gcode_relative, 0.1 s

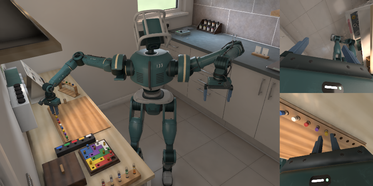R 176 -695 85, 0 0 -100, -18 -98 1, 26. L 345 380 355, 0 0 -100, 0 -100 0, 110. Base. Camera 1408 141 1013, -85 -14 -51, -14 99 -4

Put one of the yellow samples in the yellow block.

T1 G91 G1 X0.1 Y0.1 Z-4.0
